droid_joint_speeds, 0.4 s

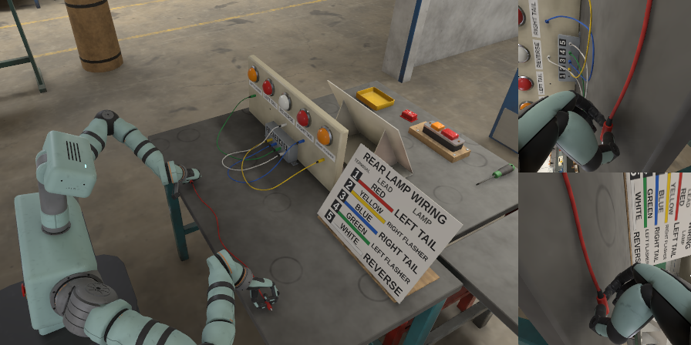R joints 68 70 -61 120 71 -118 93, 536 -317 7, 1 -57 -82, 100 -1 3, 2, tips 14 28 90, 15 48 91, 6 36 58. L joints 97 74 -97 121 71 -102 101, 536 317 8, 2 57 -82, -100 -1 -3, 2, tips 14 -28 90, 15 -48 92, 6 -37 57. Torso joints 169. Base. Camera 196 -898 1089, 36 67 -65, 88 -47 -1

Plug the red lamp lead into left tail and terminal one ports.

[0.42, -0.15, 0.13, 0.03, 0.58, -0.42, -0.02, 1.00, -0.001, -0.006, 0.004, -0.001, 0.006, 0.003, 0.000, 0.000, -0.004, 0.34, -0.07, 0.23, 0.06, 0.46, -0.19, -0.22, 1.00, -0.001, 0.003, 0.001, -0.001, -0.003, 0.000, 0.000, 0.000, -0.004, 0.001, 0.000, 0.000, 0.000]
